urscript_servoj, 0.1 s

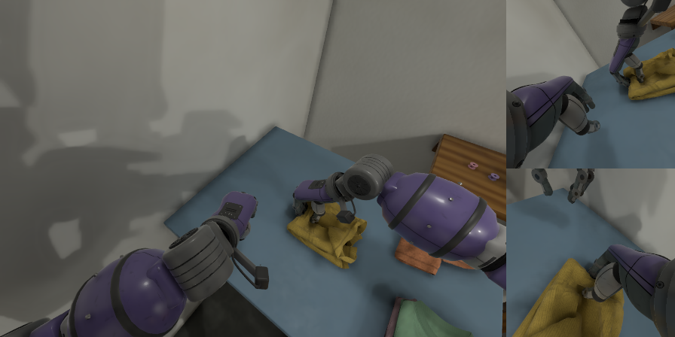R joints 67 39 -64 97 61 -59 -11, 474 -88 19, -7 -11 -99, 51 85 -12, 12, tips 15 30 125, 21 59 126, 4 55 126, -12 59 121. L joints 29 29 -47 137 -13 -83 47, 392 59 93, 26 -3 -97, -96 13 -26, 27, tips 15 -26 124, 21 -68 125, 4 -68 125, -13 -68 122. Torso joints 459. Base. Head 8 48. Camera 151 11 544, 66 9 -74, 14 -99 0
servoj([1.1653, 0.6848, -1.1118, 1.6971, 1.0654, -1.0300, -0.1857]) # right
rq_move(222) # right
set_thumb([0.015, 0.030, 0.125]) # right
set_index([0.021, 0.059, 0.126]) # right
set_middle([0.004, 0.055, 0.126]) # right
set_ring([-0.012, 0.059, 0.121]) # right
servoj([0.5055, 0.5001, -0.8134, 2.3961, -0.2265, -1.4460, 0.8159]) # left
rq_move(184) # left
set_thumb([0.015, -0.026, 0.124]) # left
set_index([0.021, -0.068, 0.125]) # left
set_middle([0.004, -0.068, 0.125]) # left
set_ring([-0.013, -0.068, 0.122]) # left
set_torso([0.459])
set_base([0.000, 0.000, 0.0000])
set_head([0.1388, 0.8361])

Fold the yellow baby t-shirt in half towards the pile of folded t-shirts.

servoj([1.1582, 0.6918, -1.1114, 1.6986, 1.0679, -1.0231, -0.1914]) # right
rq_move(255) # right
set_index([0.021, 0.053, 0.126]) # right
set_middle([0.004, 0.049, 0.125]) # right
set_ring([-0.012, 0.054, 0.121]) # right
servoj([0.5066, 0.4991, -0.8136, 2.3960, -0.2265, -1.4472, 0.8152]) # left
set_base([0.000, 0.000, -0.0001])
